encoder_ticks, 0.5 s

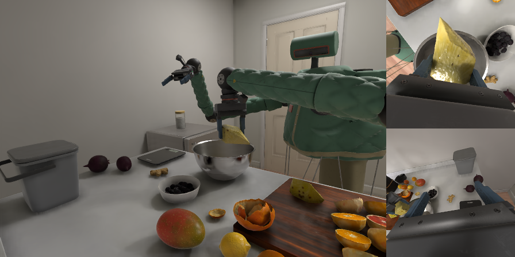R joints 72 22 -43 107 -116 69 17, 814 86 1299, 52 75 -42, 82 -58 -2, 110. L joints 101 73 -87 128 98 -103 -26, 574 388 1090, -2 9 -100, 99 15 0, 75. Torso joints 636. Camera 712 1186 1283, 1 -98 -20, -100 0 -5
2872,2300,1561,3267,724,2836,2240,110,3198,2883,1054,3504,3163,877,1749,75,636

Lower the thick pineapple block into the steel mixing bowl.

2872,2299,1560,3269,722,2837,2242,110,3177,2775,1041,3479,3132,914,1635,73,637
